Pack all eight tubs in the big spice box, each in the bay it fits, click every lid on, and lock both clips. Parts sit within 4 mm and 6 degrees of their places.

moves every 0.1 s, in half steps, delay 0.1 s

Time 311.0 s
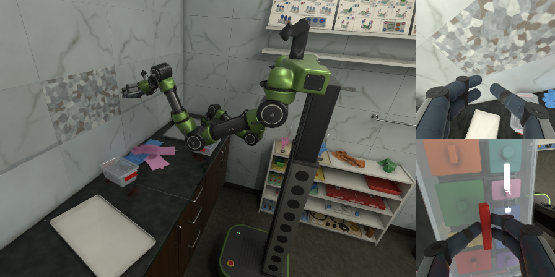C528 R505699631511599497593489466007t500488644i512512646m488512646e582670579 L399589515408540501526558577012t500515645i512486647m488486646e490629486

Rt500527485i500475488m500477489
hold
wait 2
R504508497t500514494i500487495m500487495 L510492507498506499500t500501500i500499500m500499500
R504500497t500501500i500499500m500499500 L521488516497514501500t500503500i500497500m500497500
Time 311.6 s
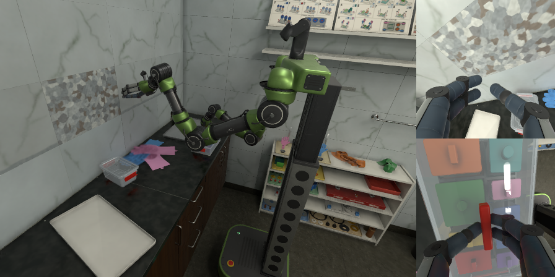C528 R505699631511599497593489466007t500488644i512512646m488512646e582670579 L399589515408540501526558577012t500515645i512486647m488486646e490629486

R503498499t500499500i500501500m500501500 L543492535497528505500
R503496499t500497500i500502500m500503500 L566504550500542513500t500504500i500496500m500496500
R504486497t500496500i500503500m500503500 L590530565498554517500t500504500i500496500m500496500
R504474497500498500500t500500499i500499500m500499500 L604556573496562520500t500504500i500496500m500496500
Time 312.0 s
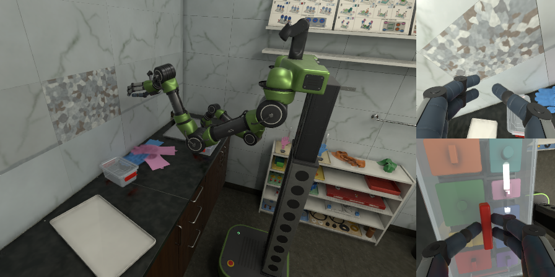C528 R505699631511599496593488466013t500485644i512515647m488515647e582670579 L407589522408536517537560571019t500519645i512483647m488483646e491631486

R505458503499482497500t500496501i500505500m500504500 L607582576489564519500t500504500i500496500m500496500
R505452507496464495500t500495501m500505500 L603600574485564519500t500504500i500496500m500496500
R508456514491442491500t500493502i500506500m500506500 L598612571481560519500t500504500i500496500m500496500
R510466519489426487500t500495501 L593620571478558520500t500504500i500496500m500496500
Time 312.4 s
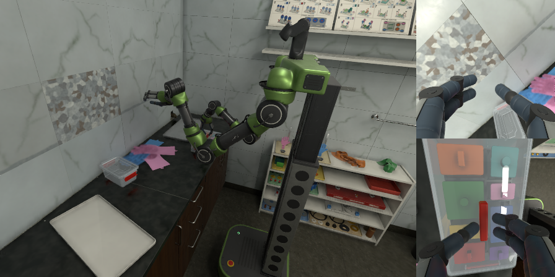C528 R506693631513599497596487474019t500482645i512518647m488518647e579669581 L422600534415529545551568553027t500523645i512479647m488479646e503645484

R512478520491416484500t500495501i500504500m500504500 L591622568475556521500t500504500i500496500m500496500
R511484522492412485500t500496500m500503500 L589622567473554520500t500504500i500496500m500496500
R507490520500412488500t500496500i500504500m500504500 L587622566471554520500t500503500i500496500m500496500
R504492523509414496500 L587622566469556520500t500504500i500496500m500496500
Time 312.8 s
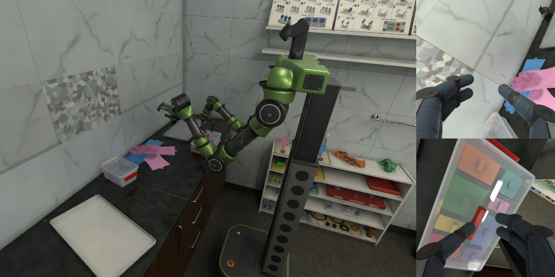C528 R508689635523597501593477527031t500475646i512523647m488523647e573665588 L440624549433528569554582520037t500528645i512474647m488474647e518657482

R500494525522418505500t500496500i500504500m500504500 L586622567468560521500i500496500m500496500
R499494527534420512500 L587618570468562521500t500504500i500496500m500496500
R502494526543422512500t500496500i500504500m500504500 L587616575468564521500t500504500i500496500m500496500
R504494523548424508500 L588612577468568521500t500504500i500496500m500496500
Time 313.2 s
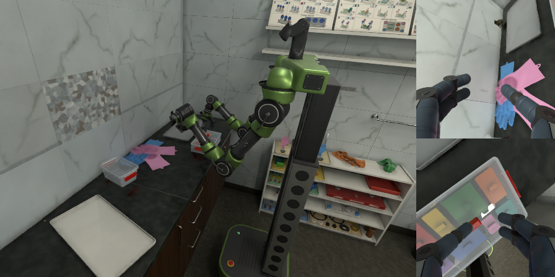C528 R507688641514596525571472565038t500472646i512527647m488527647e572665589 L455645561456535583544589486046t500532645i512469647m488469647e529663482

R510494519550426500500t500497500i500504500m500504500 L589608580469572520500t500504500i500496500m500496500
R515496515552426492500t500497500 L590604581470576518500t500504500i500496500m500496500
R519498511552426485500t500497500i500503500m500503500 L595596586472580514500t500505500i500495500m500495500
R523500508551426478500t500497500i500503500m500503500 L598586588474582513500
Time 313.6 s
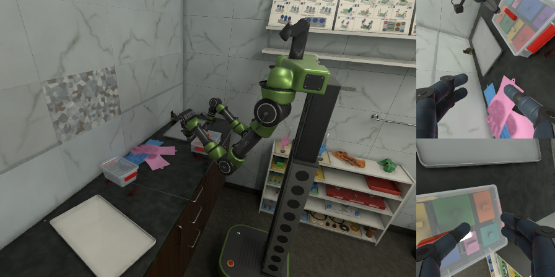C528 R509687645496584555537451579046t500468646i512531647m488531647e579668582 L471664576489548587520587455055t500537645i512465647m488465647e533663486

R528504504548428471500t500497500 L597568582482576516500t500504500i500495500m500495500
R529506502544428465500t500497500i500503500m500503500 L590552574490568518500t500503500m500496500
R528508499539428462500i500503500m500503500 L569542553499550515500
R528508499535426457500t500497500i500504500m500504500 L544542536501534510500
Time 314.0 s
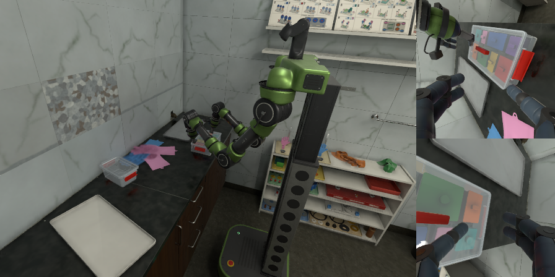C528 R512688647481568571493427568052t500465646i512533647m488534647e587671575 L487677591522557579489582444064t500541645i512460647m488460647e532660495

R526508503527426455500 L524558515502516505500t500501500
R524508506522426455500t500496500i500504500m500503500 L509572505501506503500
R520504513516428458500 L504570497
R518500517510430460500t500496500i500503500m500503500 L501554498
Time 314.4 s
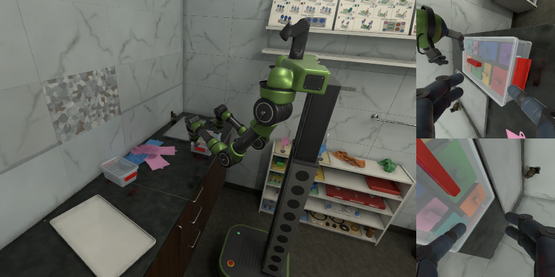C528 R516689648465563569449425543058t500462646i512537647m488537647e592672571 L492687594528557577481582446065t500542645i512460647m488459647e534660497

R513494523503432465500m500503500 L499530497
R509492525499430472500t500497500i500504500m500504500
R508492527499428481500
R509492525500424491500t500497500i500504500m500504500 L502498496
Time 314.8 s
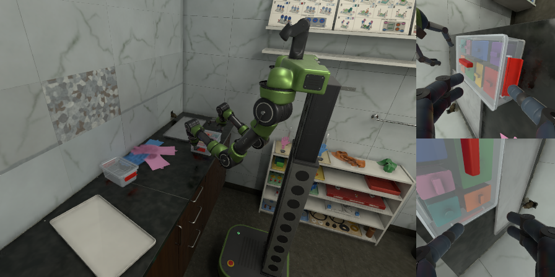C528 R518689651454569556425436517064t500459646i512540647m488540647e592672572 L491693594528557577481582446065t500542645i512460647m488459647e535660496

R512494525504420500500
R514496524510418507500t500496500i500503500m500504500
R515498522509418512500
R516500520508418514500t500496500i500504500m500503500
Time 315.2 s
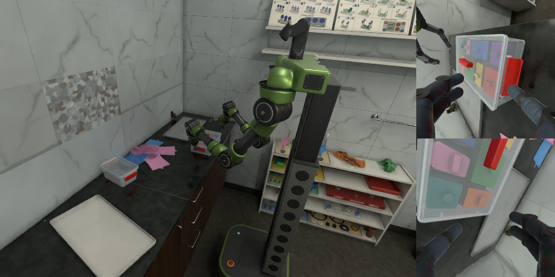C528 R519688656432568527426437475072t500455646i512544647m488544647e593672574 L492692594528557577481582446065t500542645i512460647m488459647e535661495

R515500522508418515500
R514502524506418515500t500497500i500504500m500503500
R513500526505416516500
R512502525503414515500t500497500i500503500m500504500
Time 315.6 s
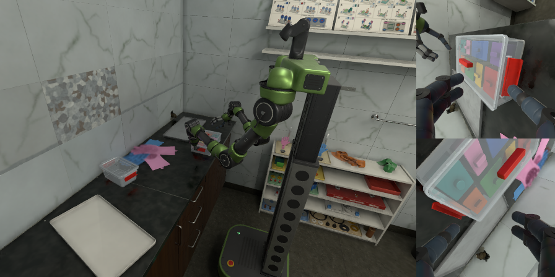C528 R521689659422562492453433442078t500452646i512547647m488547647e594671579 L492693594528557577481582446065t500542645i512460647m488459647e535661495

R512504525500412516500
R512504525499414515500t500497500i500503500m500503500
R511506522497422514500
R509508516496434511500t500498500m500502500
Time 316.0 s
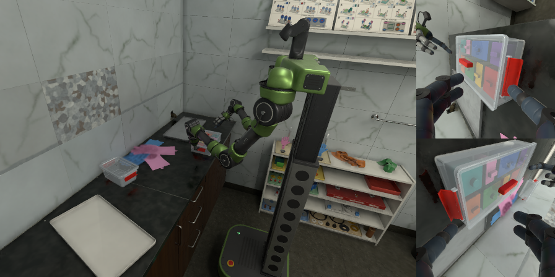C528 R523690663431554452494430429084t500449646i512550647m488550647e590667596 L492693594528557577481582446065t500542645i512460647m488459647e535661495

R506510510498452508500
R504512505500468504500
hold
hold
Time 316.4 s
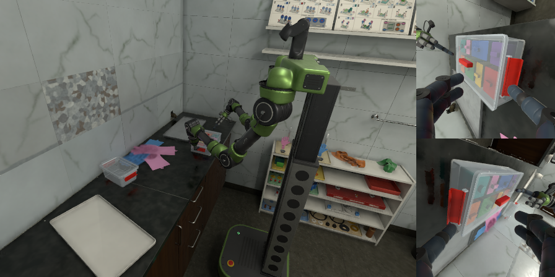C528 R524692665444550433518429432086t500448646i512551647m488551647e587661608 L492693594528557577481582446065t500542645i512460647m488459647e535661495

hold
R501498498500500500500
hold
hold
hold
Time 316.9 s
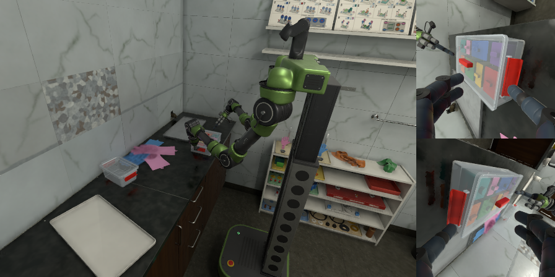C528 R524692665445550433519429432086t500448646i512551647m488551647e586660609 L492693594528557577481582446065t500542645i512460647m488459647e535661495

R502510496 L503510499
R501524494 L503526499
R500546491 L504548500
R498562487 L507562504
R495562479 L510562510
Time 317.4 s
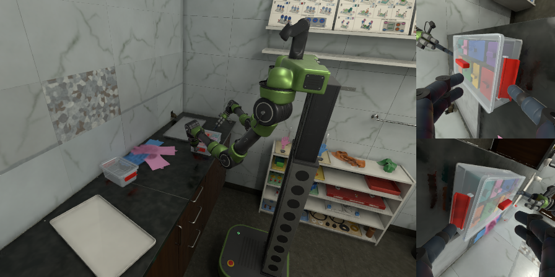C528 R524696665445550433519429432086t500448646i512551647m488551647e586660609 L492696594528557577481582446065t500542645i512460647m488459647e535661495

R494552474 L511552517
R492532468 L513532523
R492516468 L512516525
R493500476 L508500518
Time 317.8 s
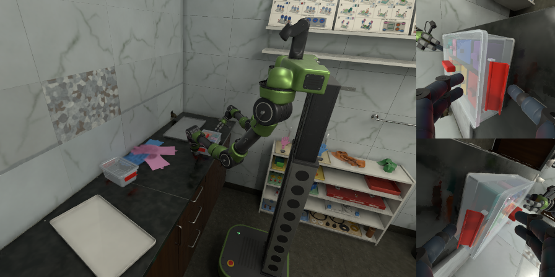C528 R523706661445550433519429432086t500448646i512551647m488551647e587662605 L493706597528557577481582446065t500542645i512460647m488459647e536660496

R497490485 L504488509
R500478500 L500480496
R505472507 L498472487
R507464513 L495464484
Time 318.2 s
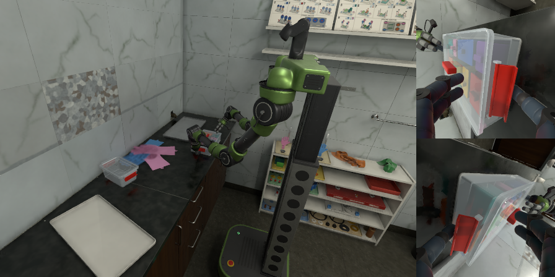C528 R522705658445550433519429432087t500447646i512551647m488551647e587663603 L494706600528557577481582446067t500543645i512460647m488459647e536660498

R507456513 L497458485
R504452505t500504500 L499452490t500496501
R503454499 L501456494t500498500
R502460501t500501500 L499460493t500499500
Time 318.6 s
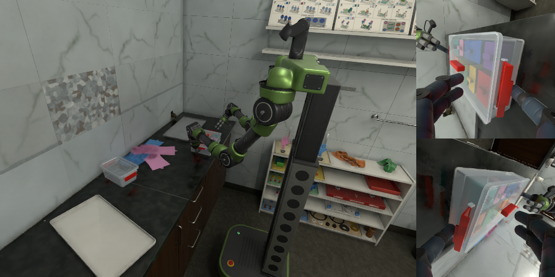C528 R523699661445550433518429432087t500447646i512551647m488551647e587662605 L493699597528557577481582446066t500543645i512460647m488459647e536660497

R502468501 L500466496
R496478482 L507478513
R489490462 L514490533
R489496462 L514498533
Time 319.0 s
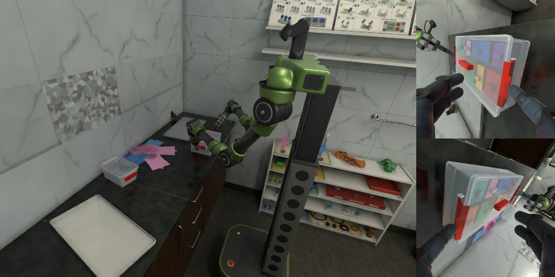C528 R523693661445550433518429432087t500447645i512551647m488551647e587662605 L493693597528557577481582446066t500542645i512460647m488459647e535660497

L509500516
R498498495t500505501 L504496502
R503498506t500507501 L498490487t500492501
R508490518t500507501 L492484473t500491501
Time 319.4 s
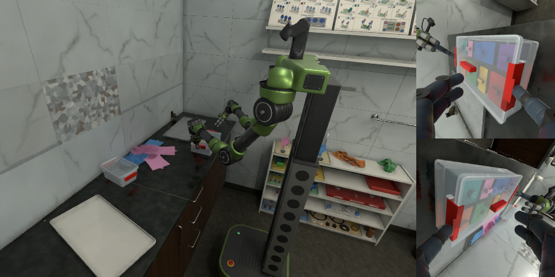C528 R522692658445551434518430431091t500443645i512551647m488551647e587664602 L495694601528558576481581445072t500548645i512460647m488459647e535659500

R512478527t500506501 L488474464t500490500
R516454534 L488454459t500492500
R516434534t500499500 L491436463t500499500
R512420527 L491422470t500503500
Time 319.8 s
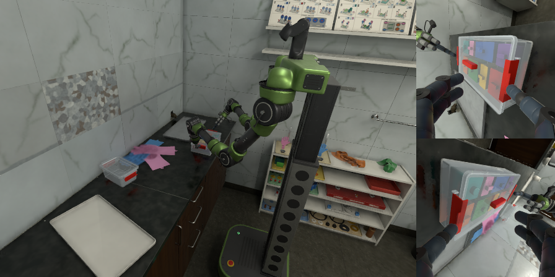C528 R523689662445550433519429432084t500450646i512551647m488551647e586661607 L493690596528557577481582446062t500539646i512460647m488459647e535660497

R510418519 L493418476
R505432512 L495432484
R503452506t500499500 L498452487
R502472501 L499474493
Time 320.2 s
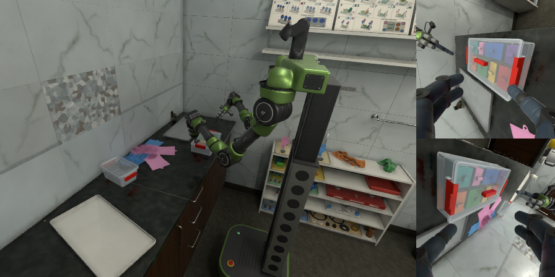C528 R525676666445550433519429432086t500448646i512551647m488551647e586658612 L491677592528557577481582446065t500541646i512460647m488459647e533659497

hold
hold
hold
hold
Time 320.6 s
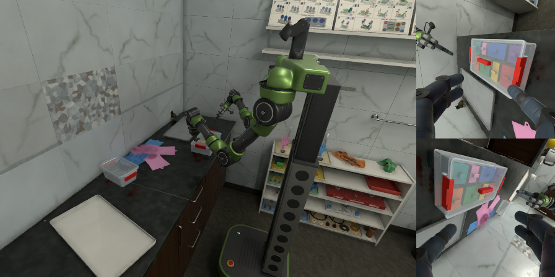C528 R525673667445550433519429432086t500448646i512551647m488551647e585657614 L491674591528557577481582446065t500542646i512460647m488459647e532659497

hold
hold
hold
hold
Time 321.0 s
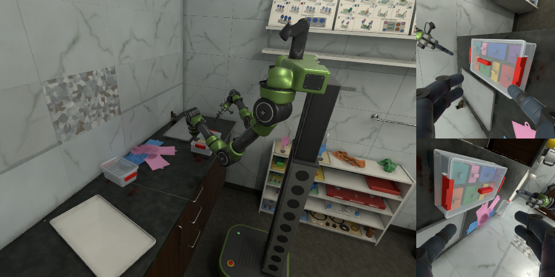C528 R525673667445550433519429432086t500448646i512551647m488551647e585657614 L491674591528557577481582446065t500542646i512460647m488459647e532659497

hold
hold
hold
hold
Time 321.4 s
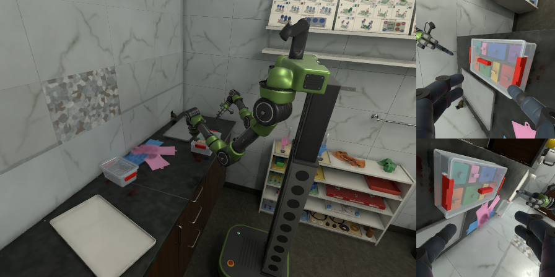C528 R525673667445550433519429432086t500448646i512551647m488551647e585657614 L491674591528557577481582446065t500542646i512460647m488459647e532659497

done
